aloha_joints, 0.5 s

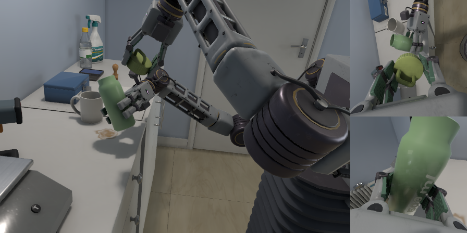R joints 35 11 -9 89 -102 67 -17, 717 -60 114, 41 89 -18, 72 -44 -53, 66. L joints 100 20 -68 84 -102 95 160, 648 -10 288, 43 -18 -88, -90 -19 -40, 60. Torso joints 248. Camera 545 710 481, 0 -91 -42, -99 -5 10
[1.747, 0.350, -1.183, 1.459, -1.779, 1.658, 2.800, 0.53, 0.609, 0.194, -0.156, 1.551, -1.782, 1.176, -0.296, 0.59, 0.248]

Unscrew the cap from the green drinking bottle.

[1.747, 0.350, -1.183, 1.459, -1.779, 1.658, 2.801, 0.43, 0.674, 0.231, -0.052, 1.363, -1.612, 1.306, -0.135, 0.47, 0.248]
